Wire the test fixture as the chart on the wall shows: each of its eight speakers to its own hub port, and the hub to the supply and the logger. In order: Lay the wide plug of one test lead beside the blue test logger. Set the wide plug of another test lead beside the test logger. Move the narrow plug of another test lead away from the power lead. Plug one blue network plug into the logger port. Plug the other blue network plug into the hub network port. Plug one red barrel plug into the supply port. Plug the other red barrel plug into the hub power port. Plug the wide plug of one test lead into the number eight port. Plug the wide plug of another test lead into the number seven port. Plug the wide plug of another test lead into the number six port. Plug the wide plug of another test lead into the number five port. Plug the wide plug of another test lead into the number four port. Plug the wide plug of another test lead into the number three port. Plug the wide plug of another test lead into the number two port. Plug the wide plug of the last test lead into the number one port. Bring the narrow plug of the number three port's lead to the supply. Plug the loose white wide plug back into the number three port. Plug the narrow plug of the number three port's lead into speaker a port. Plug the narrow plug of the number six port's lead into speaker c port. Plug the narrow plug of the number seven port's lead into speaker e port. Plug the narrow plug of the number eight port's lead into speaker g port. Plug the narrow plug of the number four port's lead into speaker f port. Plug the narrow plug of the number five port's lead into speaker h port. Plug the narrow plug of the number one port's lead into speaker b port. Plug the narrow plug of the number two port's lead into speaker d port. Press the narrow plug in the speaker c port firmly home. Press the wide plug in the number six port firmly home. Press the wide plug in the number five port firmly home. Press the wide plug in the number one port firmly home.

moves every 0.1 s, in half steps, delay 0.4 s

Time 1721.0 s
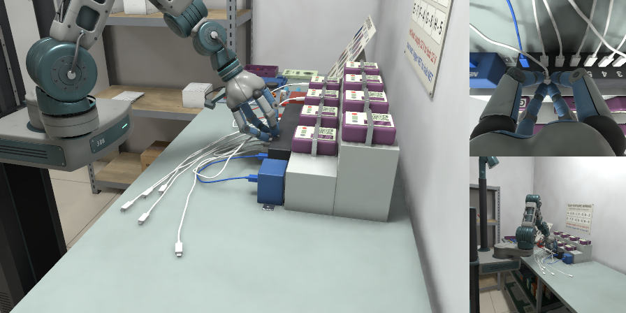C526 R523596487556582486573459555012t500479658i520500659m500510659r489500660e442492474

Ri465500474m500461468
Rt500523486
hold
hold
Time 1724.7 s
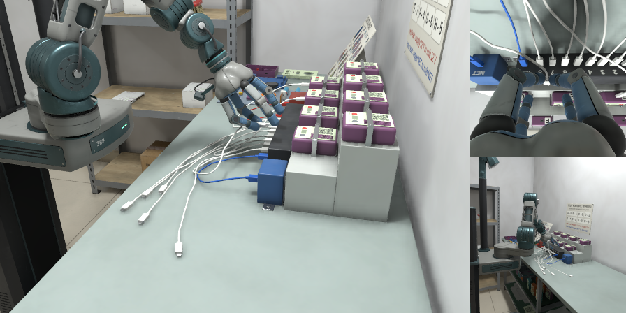C526 R517591494559579485572457555059t500481657i516500656m500558667r440500667e437490475

R513500502
hold
hold
hold
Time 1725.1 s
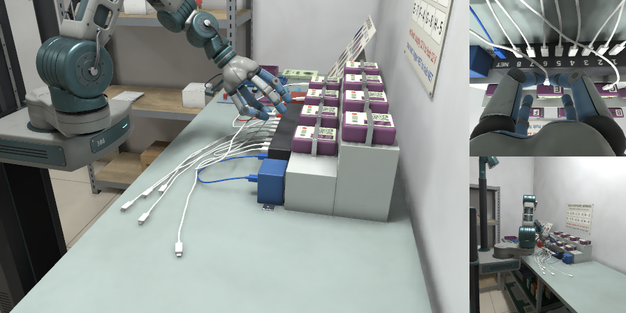C526 R524589503565574481570452553059t500481657i516500656m500558667r440500667e442493485

Rm500506498r494500498
hold
Rm500506498r494500498
Rm500506498r493500498
Rm500506497r492500497
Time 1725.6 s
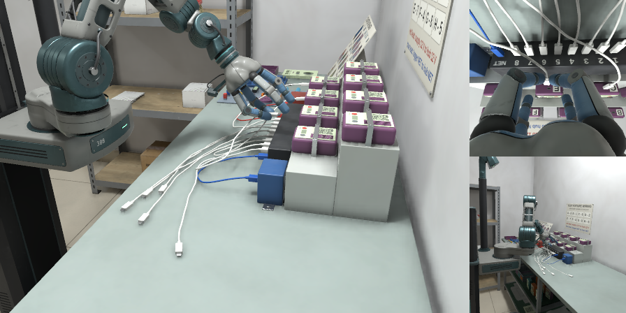C526 R525589503565573481570452553060t500481657i516500656m500560667r438500666e443493486

Rm500506497r492500497
Rm500506497r491500497
hold
hold
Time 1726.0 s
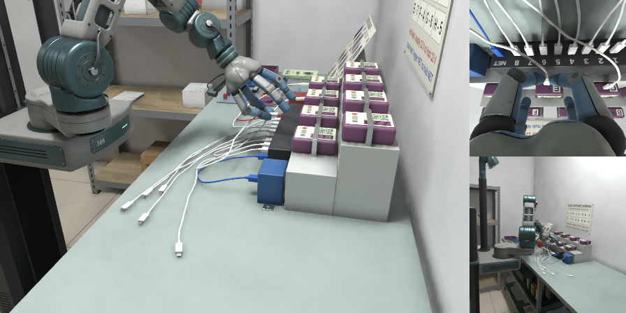C526 R525589503565573481570452553067t500481657i516500656m500566664r431500664e443493486

R504500500497500501500
R512500499496498503500
R521500498493494505500
R527500496490492506500
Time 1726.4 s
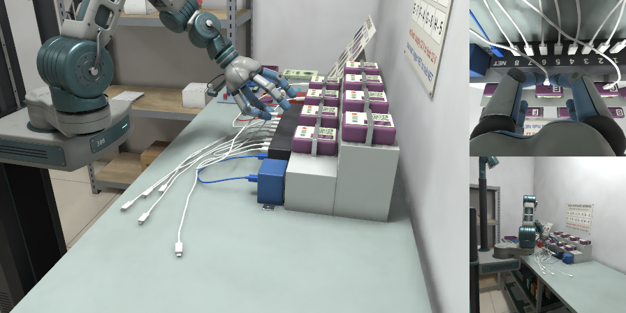C526 R525589503565573481570452553073t500481657i516500656m500573661r422500661e443493486

R532498494489492508500
R534498495489492508500
R530500495492494507500
R522500496494496504500
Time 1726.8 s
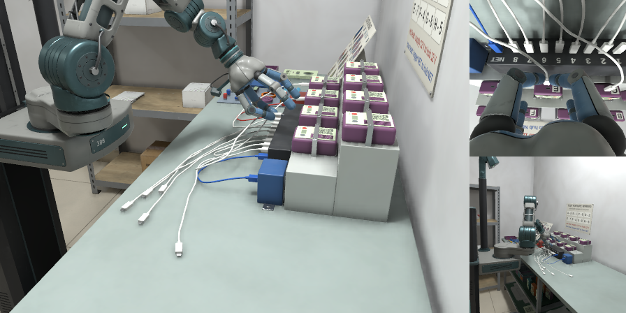C526 R529589503563575479569457558074t500481657i516500656m500573661r421500661e446494487

R514500498
hold
hold
R500498500
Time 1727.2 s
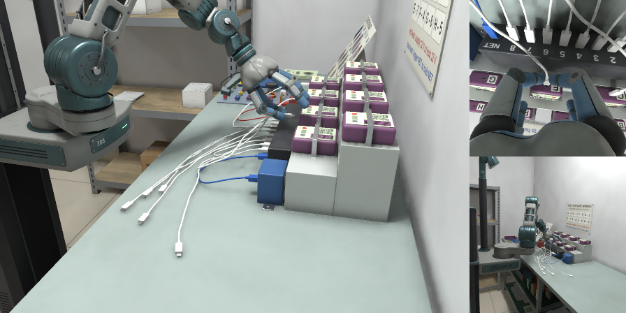C526 R535589502560576477569465564074t500481657i516500656m500573661r421500661e450495488

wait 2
R504500497
R508500497
R509500496
R508500497
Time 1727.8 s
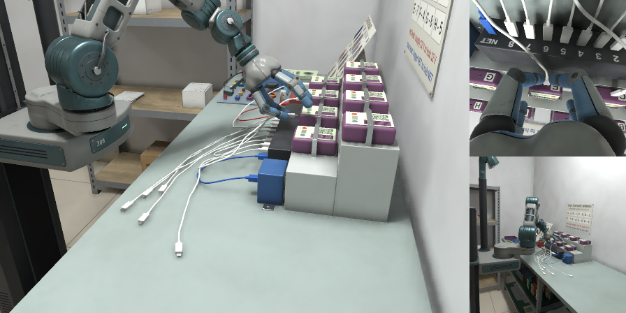C526 R536589502561576477568465564074t500481657i516500656m500573661r421500661e451496488

R508498497
R509498496
R509498496504500500500
R509498496507500499500
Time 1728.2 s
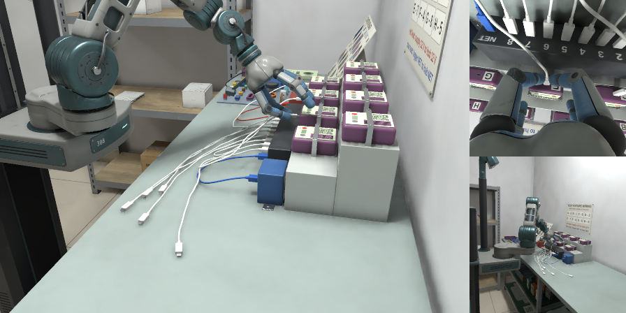C526 R537589501561576477568465564074t500481657i516500656m500573661r421500661e452496488

R508498493511500497500
R508498493509500496500
R509498496502500496500
R508500497494500499500
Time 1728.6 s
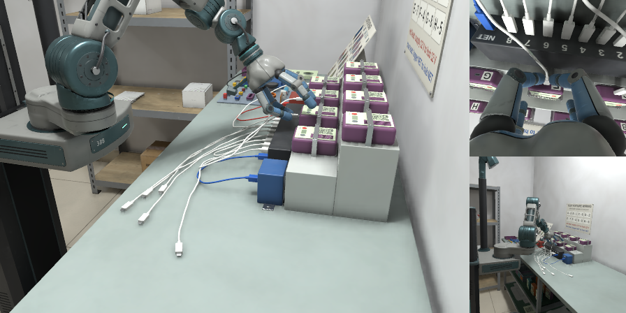C526 R538589501560577479568464564074t500480657i516500656m500573661r421500661e452496487

R509500500487500503500
R509500500486502502500
R509500500486502502500
R508500497487500503500
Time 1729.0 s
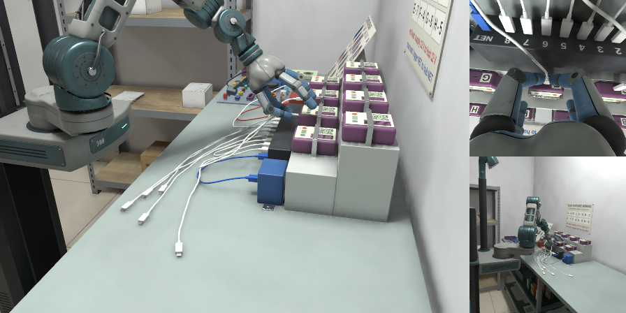C526 R538588501561577481568461563074t500480657i516500656m500573661r421500661e451495485

R509502496496500500500
R507502495504502497500
R507500495509502496500
R508500493509500496500
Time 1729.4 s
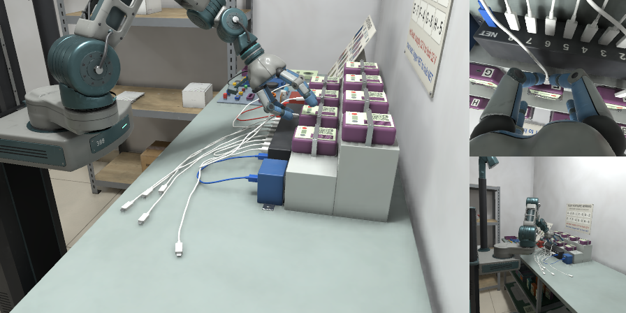C526 R538588501559576474569469566074t500480657i516500656m500573661r421500661e453496489

hold
R509500496502500496500
hold
hold
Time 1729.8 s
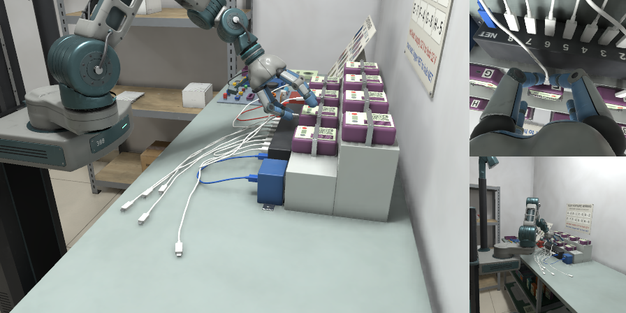C526 R538589501559577476569467565074t500480657i516500656m500573661r421500661e453496489

hold
hold
R509498496
R509496496
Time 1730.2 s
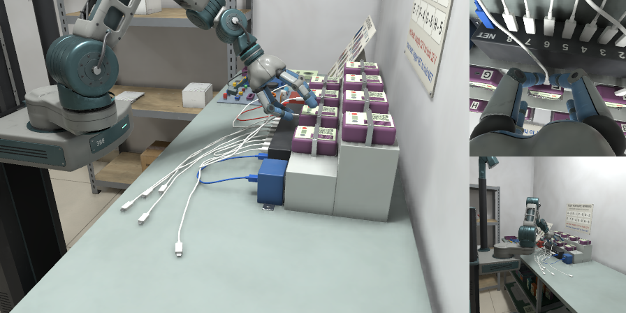C526 R538589501560577477568466564074t500481657i516500656m500573661r421500661e452496488

hold
R508496497
hold
R508496497
hold
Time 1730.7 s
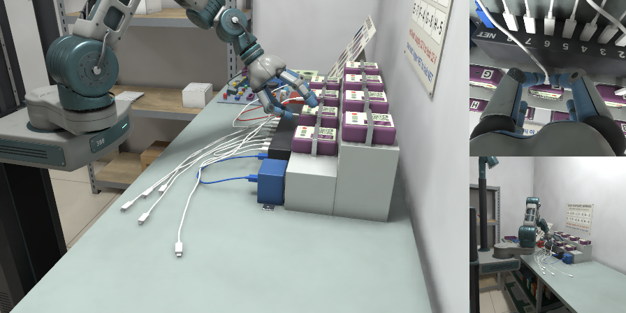C526 R538588501560577477568466564074t500480657i516500656m500573661r421500661e452496488

hold
hold
R508500497m500510497r492500497
R508502497
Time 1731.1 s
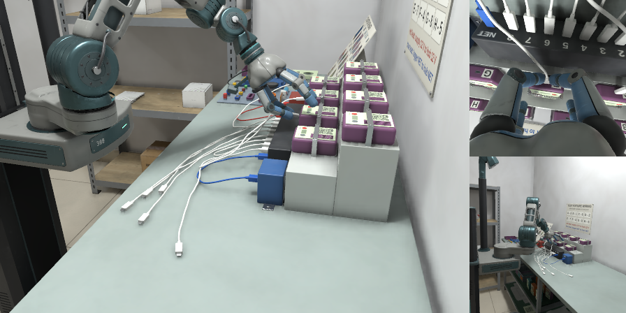C526 R538588501560577477568466564074t500480657i516500656m500573661r421500661e452496487

R509502496
R509504496
hold
R508504497
R510504498
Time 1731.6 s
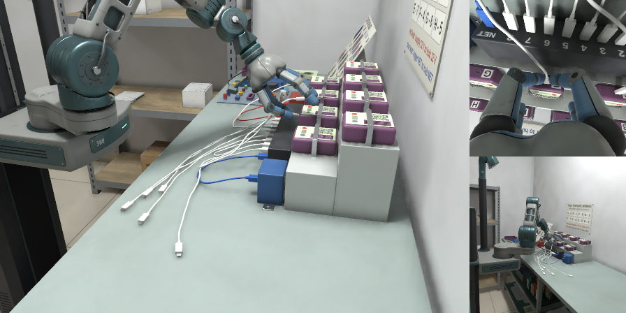C526 R538588501560577477568466564082t500480657i516500656m500582658r414500658e452496488

R511504497
hold
R509498496
R511496497
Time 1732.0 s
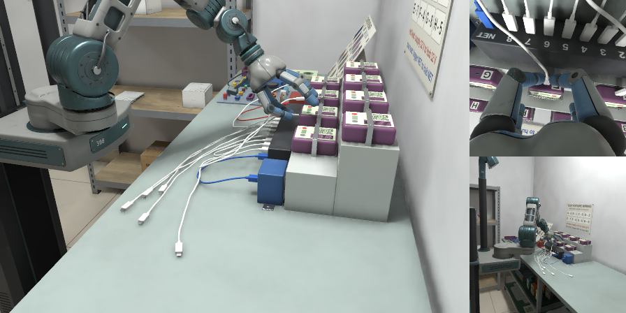C526 R538589501560577477569466564083t500480657i516500656m500583658r413500658e453496488

R511496497
R511496497
hold
hold
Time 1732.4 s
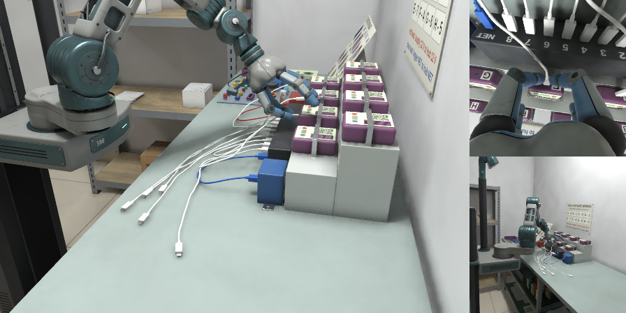C526 R538589501560577477569466564083t500480657i516500656m500583658r413500658e453496488

R511502497
hold
hold
hold
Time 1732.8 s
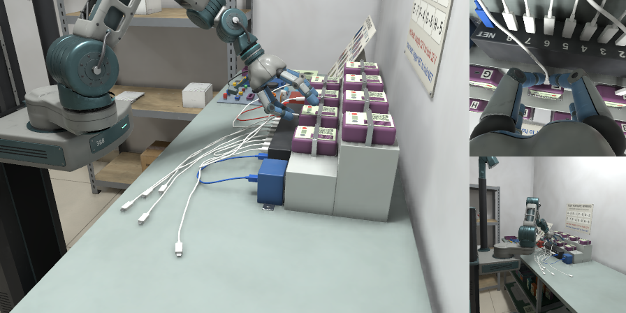C526 R538588501560577477569466564083t500480657i516500656m500583658r413500658e453496488

hold
R513500497
hold
R512498499
R513498497
R512500495
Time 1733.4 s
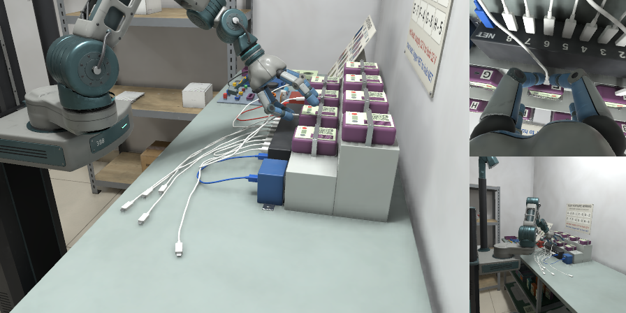C526 R538589501560577477569466564083t500480657i516500656m500583658r413500658e453496488

R508502493
hold
R507500495
hold
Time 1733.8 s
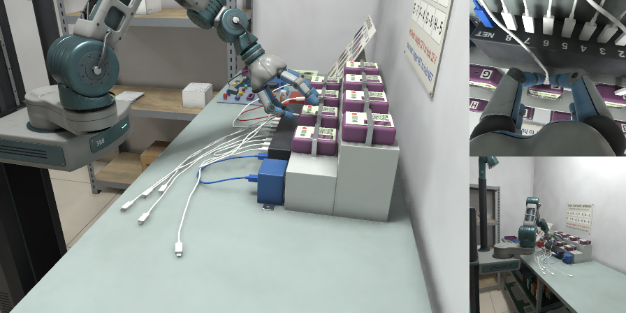C526 R539588501560577477569466564083t500480657i516500656m500583658r413500658e453496488

R509500496
R510500498
hold
hold
hold
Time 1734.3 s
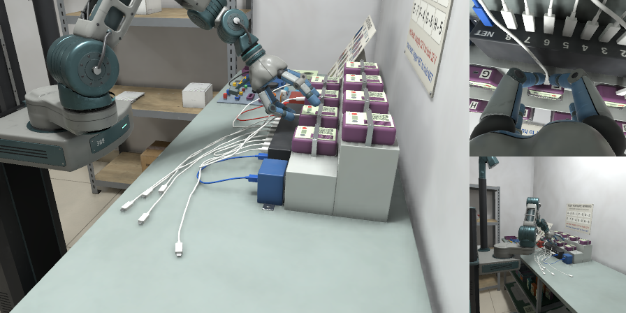C526 R539589501560577477568466564083t500480657i516500656m500583658r413500658e453496488

hold
R511498497
hold
hold
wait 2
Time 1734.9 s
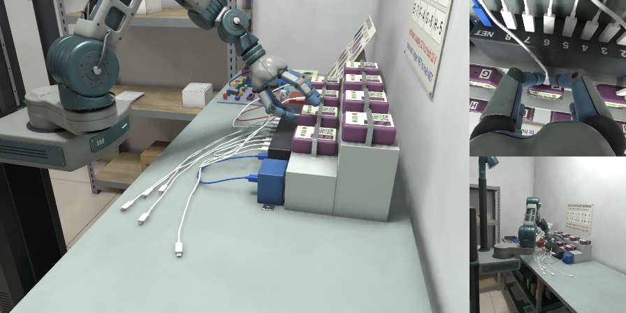C526 R539589501560577477568466564083t500480657i516500656m500583658r413500658e453496488

R508500497
hold
R505500498
R503500499
R503500499
R501500498
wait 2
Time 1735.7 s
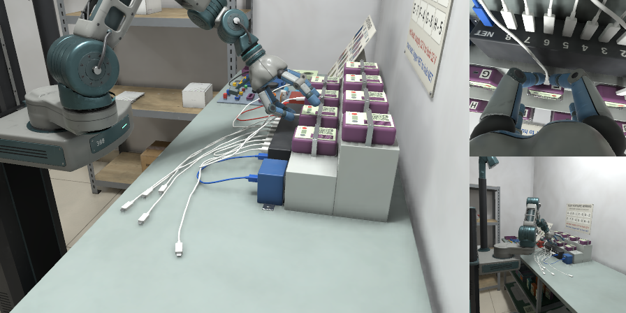C526 R539589501560577477568465564083t500480657i516500656m500583658r413500658e453496488

Rt500486499i508500499
Rt500488497
Rt500489497i508500499
Rt500495501i508500499
R499500502t500501503i508500501
Rt500503503i504500502
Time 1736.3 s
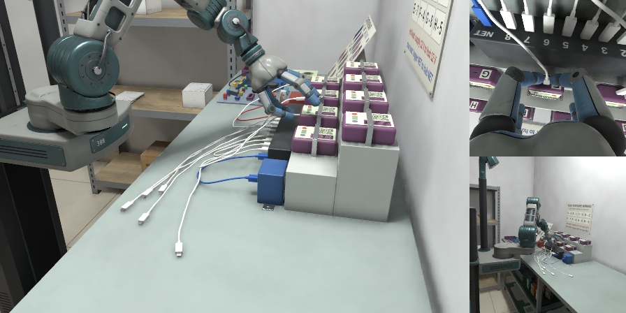C526 R539589501561576477568465564089t500475656i519500655m500583658r413500658e453496488

Rt500504501
Ri499500502
hold
hold
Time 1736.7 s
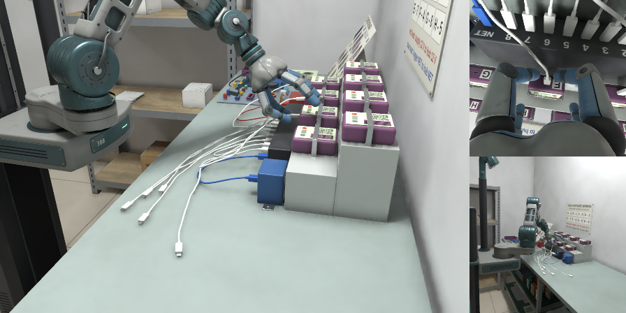C526 R539589501561576477568465564094t500469657i529500656m500583658r413500658e453496488

hold
R498496499
R497490501502500501500
R495480502504502505500
R493472501506502510500
R496468500511504522500
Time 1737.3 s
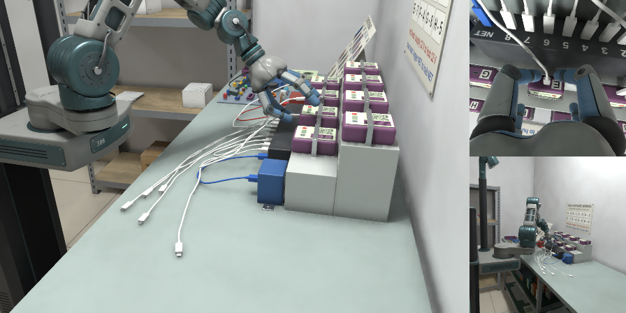C526 R539589501561576477568465564092t500472657i528500658m500583658r413500658e453496488

R496464498519508530500
R499466497520508535500
R500468496520506535500
R502476496518504527500
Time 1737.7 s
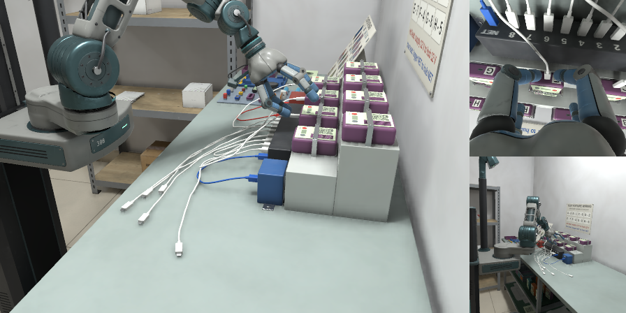C526 R538584501556580479571466562092t500472657i528500658m500583658r413500658e451494486

R501484498513502518500
R500492500506502510500
hold
hold
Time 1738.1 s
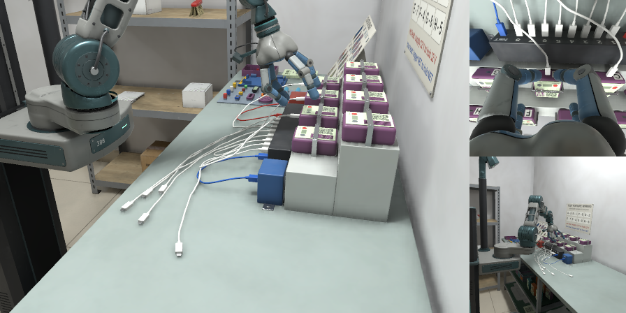C526 R537577501533594490581477554092t500472657i528500658m500583658r413500658e454492479

hold
R492500485500502500500t500504501i495500500m500495500r506500500
R482500469500504500500m500489500r512500500
R466500447501510498500t500505500i495500500m500489500r511500500
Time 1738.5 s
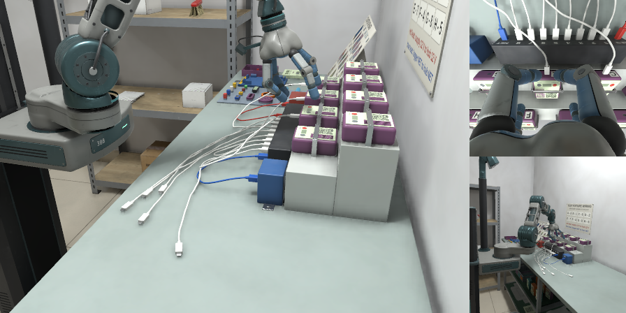C526 R537576501529596493583479552092t500472657i528500658m500583658r413500658e455493479

R453500429501516498500m500490500r511500500e454490454
R446500416499524497500m500490500r511500500
R445502409499528497500m500489500r511500500
R445502409498532499500m500489500r511500500
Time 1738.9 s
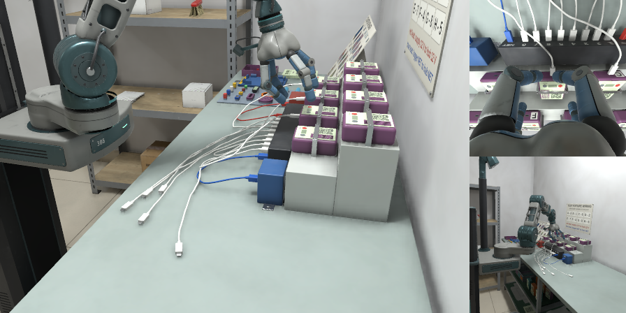C526 R533576495529595492585479549079t500476658i524500658m500574658r423500658e451491475

R444502408498532499500m500489500r511500500
R444502408496532498500m500489500r511500500
R444502408496534498500m500488500r512500500
R444502411496534498500m500488500r512500500
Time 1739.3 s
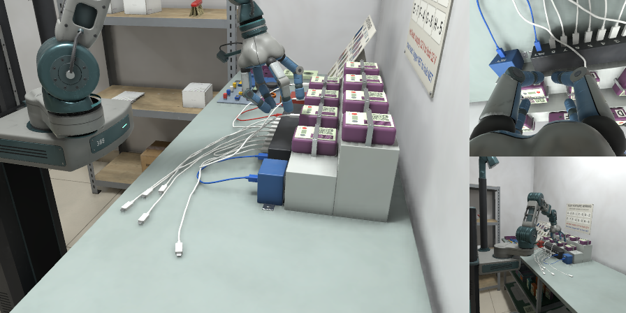C526 R522577476529595485592477532065t500477657i522500658m500562658r436500658e440488465

R445502409496534498500m500487500r512500500
R445502409496532498500m500487500r513500500
R444502408496534498500m500486499r513500499
R444502408496534498500m500486499r513500499
